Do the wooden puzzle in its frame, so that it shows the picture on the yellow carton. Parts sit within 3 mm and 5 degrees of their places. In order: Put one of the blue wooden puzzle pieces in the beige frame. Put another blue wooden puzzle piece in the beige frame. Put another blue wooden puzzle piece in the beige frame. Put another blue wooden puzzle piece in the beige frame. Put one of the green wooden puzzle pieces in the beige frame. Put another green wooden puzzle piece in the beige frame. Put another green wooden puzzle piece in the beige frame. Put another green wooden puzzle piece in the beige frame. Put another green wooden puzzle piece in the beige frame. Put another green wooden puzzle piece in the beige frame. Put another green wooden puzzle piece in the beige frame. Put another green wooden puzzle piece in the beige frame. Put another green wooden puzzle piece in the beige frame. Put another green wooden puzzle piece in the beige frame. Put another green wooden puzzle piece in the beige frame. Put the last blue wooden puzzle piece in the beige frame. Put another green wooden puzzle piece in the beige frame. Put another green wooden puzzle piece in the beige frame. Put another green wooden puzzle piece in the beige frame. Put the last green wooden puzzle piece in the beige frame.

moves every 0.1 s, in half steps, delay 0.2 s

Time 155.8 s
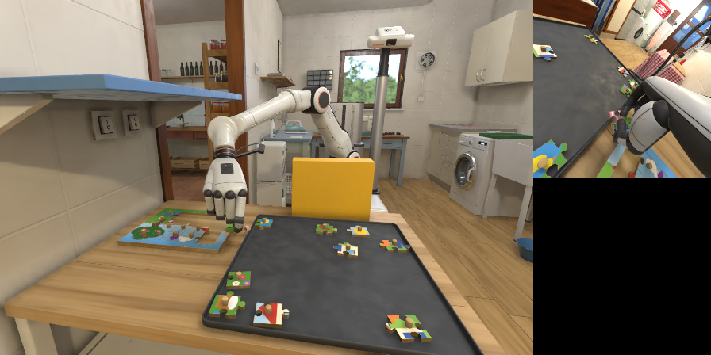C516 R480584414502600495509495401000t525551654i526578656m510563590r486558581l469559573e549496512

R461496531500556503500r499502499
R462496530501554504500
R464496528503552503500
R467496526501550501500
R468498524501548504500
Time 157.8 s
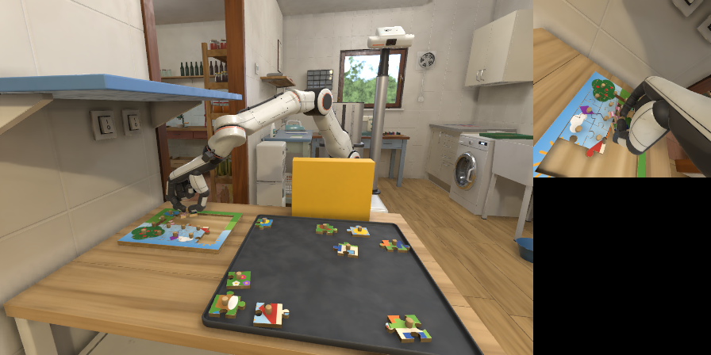C516 R438584442496600500405496531000t525551654i526578656m509564589r485561579l469559572e549500506

R467508526503548500500
R474514522503540500500
R482520516501528499500
R493526510501514499500
R500524506
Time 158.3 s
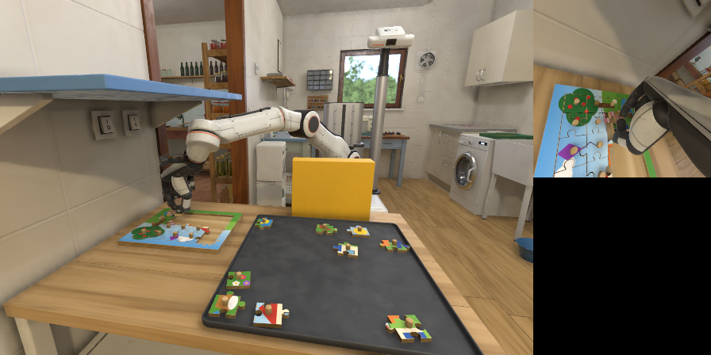C516 R428586449496600503429495571000t525551654i526578656m509564589r485561579l469559572e535520496

R501518501
R503510500
hold
hold
hold
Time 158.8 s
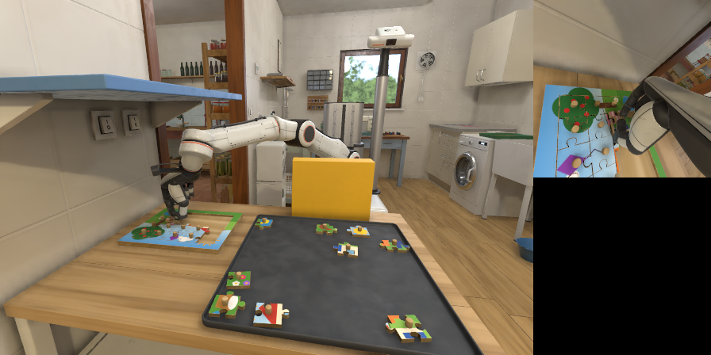C516 R427592450497600504434495575000t525551654i526578656m509564589r485561579l469559572e532526494

hold
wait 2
R501498501500502500500
R503498503500504500500
R503502503500504500500
R501504501
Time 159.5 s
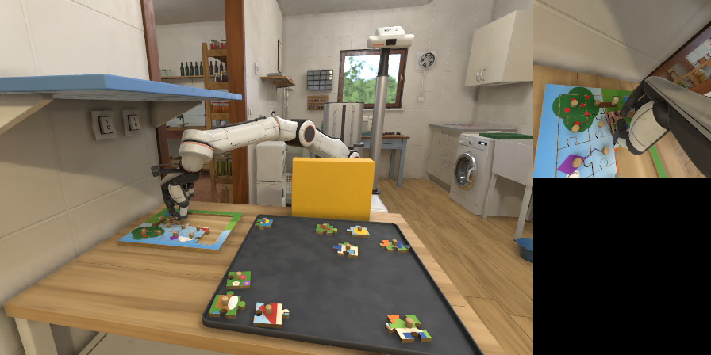C516 R427592450497600504434495575000t525551654i526578656m509564589r485561579l469559572e532527494

R501506501
R501506501
R501506501
R503506503
R503506503
